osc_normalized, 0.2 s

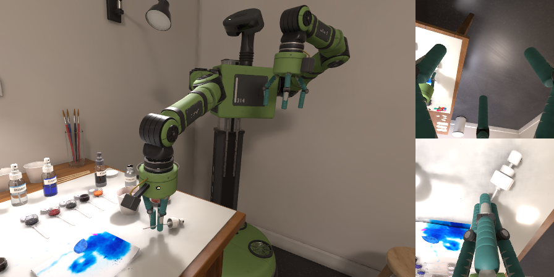R 570 -408 30, -7 -2 -100, 4 100 -2, 7. L 475 -53 303, 0 -2 -100, 0 100 -2, 101. Camera 1050 -420 353, -94 24 -23, 24 97 5

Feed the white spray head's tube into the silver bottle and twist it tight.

[0.022, 0.015, 0.171, 0.000, 0.000, 0.000, 1.00, -0.012, -0.123, -0.122, -0.234, 0.059, 0.059, -0.75]
